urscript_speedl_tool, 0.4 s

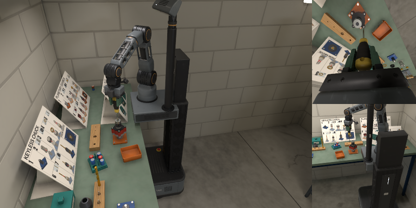R -219 613 976, -1 100 -3, 94 0 -34, 32. Base. Camera 915, 1 54 84, 100 -1 0

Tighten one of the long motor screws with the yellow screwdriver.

speedl(in_tool([0.002, 0.000, 0.051, -0.01, 0.00, -0.01]), a=5)
rq_move(191)
set_base([0.000, 0.000, 0.000])
